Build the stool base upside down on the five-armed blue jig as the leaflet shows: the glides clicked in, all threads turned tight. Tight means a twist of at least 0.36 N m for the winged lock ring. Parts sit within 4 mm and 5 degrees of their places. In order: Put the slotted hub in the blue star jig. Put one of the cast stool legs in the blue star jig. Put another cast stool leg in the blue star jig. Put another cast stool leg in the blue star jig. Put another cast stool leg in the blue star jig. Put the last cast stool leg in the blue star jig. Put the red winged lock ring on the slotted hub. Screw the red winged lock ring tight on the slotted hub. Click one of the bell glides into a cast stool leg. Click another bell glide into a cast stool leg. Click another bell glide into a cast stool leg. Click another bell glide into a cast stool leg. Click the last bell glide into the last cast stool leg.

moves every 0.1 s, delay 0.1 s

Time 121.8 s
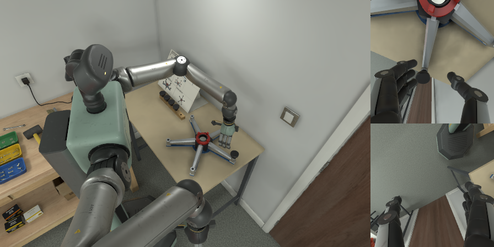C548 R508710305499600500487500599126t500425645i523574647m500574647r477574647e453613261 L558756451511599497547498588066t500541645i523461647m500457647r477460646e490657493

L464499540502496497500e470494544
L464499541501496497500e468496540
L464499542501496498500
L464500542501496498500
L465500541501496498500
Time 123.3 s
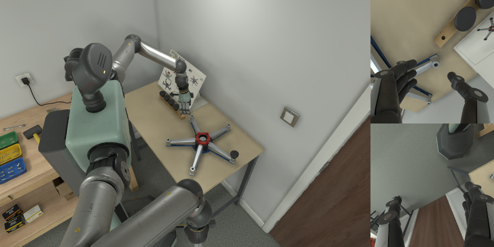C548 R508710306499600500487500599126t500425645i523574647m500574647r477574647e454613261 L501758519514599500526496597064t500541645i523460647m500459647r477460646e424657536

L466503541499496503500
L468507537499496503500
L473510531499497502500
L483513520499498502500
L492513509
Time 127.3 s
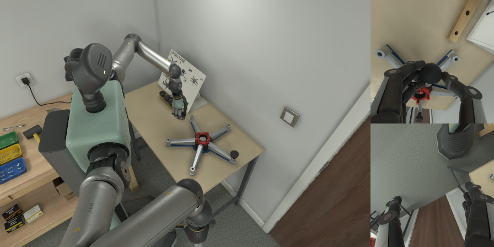C548 R508710306499600500487500599126t500425645i523574647m500574647r477574647e454613262 L498754492516599502561489579041t500526644i523478646m500468647r477480645e435654534

L512499447501515501500
L512499446501516501500
L510500446501516502500e554494473
L509500446500515503500
L509500447499515503500
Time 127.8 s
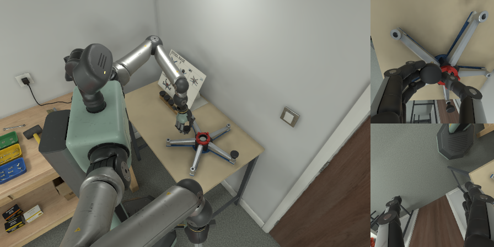C548 R508710305499600500487500599126t500425645i523574647m500574647r477574647e454613262 L504754462513599500581490557041t500526644i523478646m500468647r477480645e464652521

L508500447499515504500
L508500447498515504500
L508501446498515504500e537502460
L507502447498515504500e534501457
L507502449497515504500e528503460
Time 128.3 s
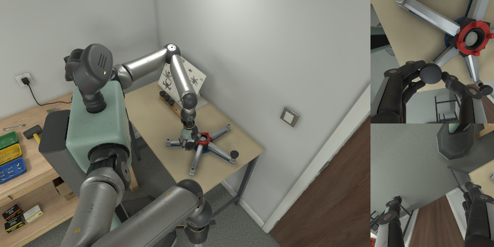C548 R508710305499600500487500599126t500425645i523574647m500574647r477574647e453613262 L509755432504600495595498532041t500527644i523478646m500468647r477480645e486653499

L506505454497513503500e523506462
L505509462497511503500
L503512476498507502500
L500513489499503500500
L499507497499501499500
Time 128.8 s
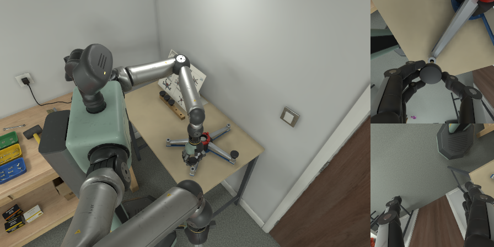C548 R508710305499600500487500599126t500425645i523574647m500574647r477574647e453613262 L512760414498600491599503515041t500527644i523478646m500468647r477480645e494657484

L499502501
hold
hold
hold
hold
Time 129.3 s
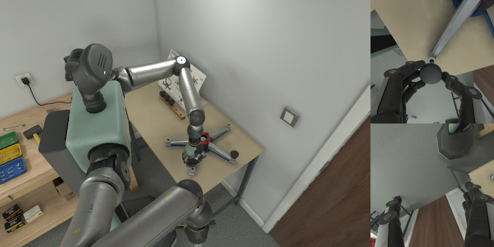C548 R508710305499600500487500599126t500425645i523574647m500574647r477574647e453613262 L512761414499600491599503515041t500526644i523478646m500468647r477480645e494658485

hold
L498499502
hold
hold
hold
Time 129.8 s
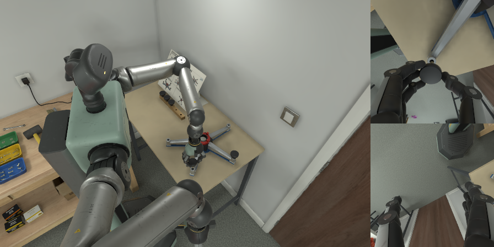C548 R508710305499600500487500599126t500425645i523574647m500574647r477574647e453613262 L512761414499600491599503515041t500527644i523478646m500468647r477480645e494658485

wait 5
L499503500501500502500
L499506499501500503500
L499506499
L499505500500500501500
L498506500
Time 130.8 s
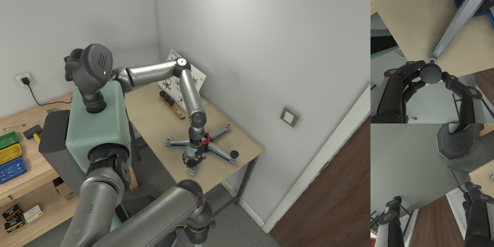C548 R508710305499600500487500599126t500425645i523574647m500574647r477574647e453613262 L512763414496600492599506515041t500526644i523478646m500468647r477480645e495660483

L498508501
L499511501
L499512501
L499512500
L499511500
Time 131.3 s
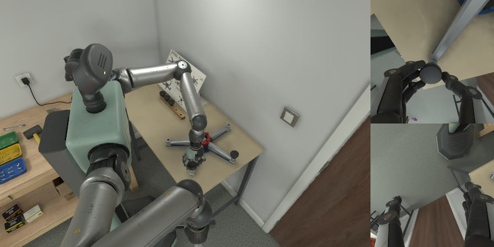C548 R508710305499600500487500599126t500425645i523574647m500574647r477574647e453613262 L512769414495600492599506515041t500527644i523478646m500468647r477480645e495664482

L498511501
L498513501t500469487i500514496m500523495
hold
hold
L498506501
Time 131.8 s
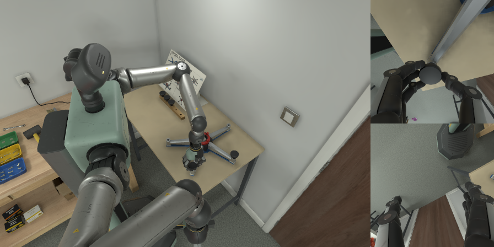C548 R507710305499600500487500599126t500425645i523574647m500574647r477574647e454613262 L512770414496600492599506515040t500526643i523477645m500467647r477480645e495664482

L498500501
L498496500
L498493500
hold
hold
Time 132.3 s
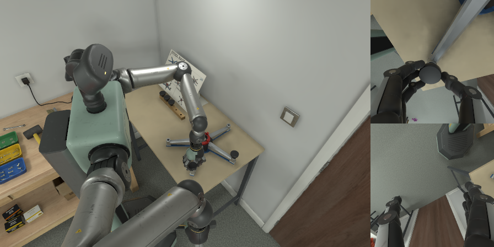C548 R508710305499600500487500599126t500425645i523574647m500574647r477574647e453613262 L512769414495600492599506515041t500526644i523477646m500467647r477479645e495663482

L498496500
hold
Lt500477491i500511497m500518496r500509497
L498499500t500492498i500504499m500506499r500503499
L498501500t500501500i500499500m500499500r500499500
L499501500
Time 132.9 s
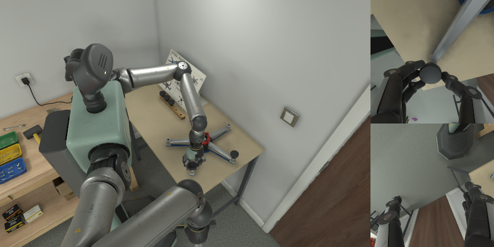C548 R508710305499600500487500599126t500425645i523574647m500574647r477574647e453613261 L512769414495600492599506515043t500527644i523476646m500466647r477479645e495664482

L499500500i500499500m500499500r500499500
Lt500500499i500499500r500499500
Lt500502500i500497500m500497500r500497500
Lt500507500i500490500m500494500r500489500
L499497501t500504501i500493500m500499500r500491501
L498489502t500505501i500493500m500498500r500491501
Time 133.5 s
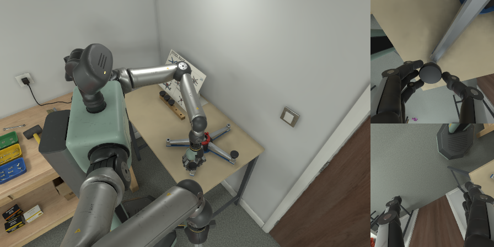C548 R508710305499600500487500599126t500425645i523574647m500574647r477574647e453613261 L512769414495600492599506515052t500531644i523470646m500461647r477472646e495664482

L498479506500499499500t500507500i500494500m500496499r500492500
L496472519501496498500t500508500i500493500m500494499r500492500
L493471533502492498500t500507500e487476528
Re502501500 L491481544503489497500m500499500
L489493552503488496500m500501500
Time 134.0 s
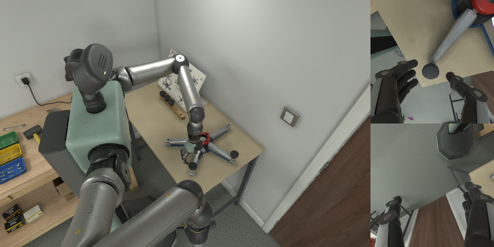C548 R508710305499600500487500599126t500425645i523574647m500574647r477574647e454612261 L511757424499600493597503524065t500540645i523461646m500456647r477461646e489654494

L488499555503487496500m500502500
L490498555502486496500m500503500
L489499554502486496500e465496537
L489499554502487496500e461496536
L488499554502487496500e457498535
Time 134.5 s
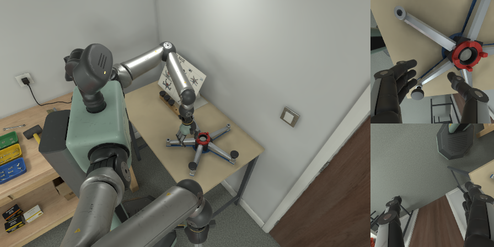C548 R508710305499600500487500599126t500425645i523574647m500574647r477574647e453613261 L505756454508600499588494547064t500541645i523460646m500459647r477461646e470653517

L487500555501486496500r500499500
L486500554500486497500
L486501554500486497500
L486500554500486497500
L484501553499487498500
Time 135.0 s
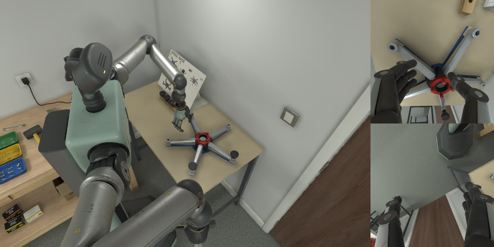C548 R508710305499600500487500599126t500425645i523574647m500574647r477574647e454613261 L498756484514599502572488569063t500541645i523460646m500460647r477460646e441655533

L483501553498487499500
L483502553498486500500
L482502553498486501500
L482502552497486501500
L482502551497486501500
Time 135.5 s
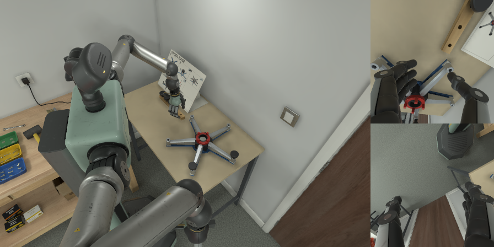C548 R508710306499600500487500599126t500425645i523574647m500574647r477574647e454613261 L489758513514599502552491585063t500541645i523460646m500460647r477460646e415658537

L480502551497487502500
L480502551497487502500
L481503551498486502500
L482506548498487502500
L484510543498488502500
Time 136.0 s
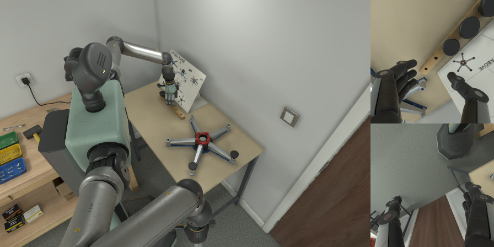C548 R508710306499600500487500599126t500425645i523574647m500574647r477574647e454613261 L479760541510599499529498596063t500541645i523460646m500460647r477460646e404660536

L490513528499492501500
L494514513
L497508504500499500500
L498502500
hold
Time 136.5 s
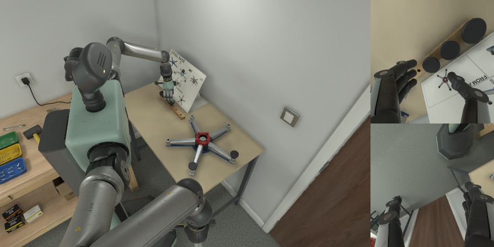C548 R508710306499600500487500599126t500425645i523574647m500574647r477574647e454613261 L474766552509600498519501598063t500541645i523460646m500460647r477460646e405660536

L499499499501500500500
hold
hold
L500499499
hold
L500499498
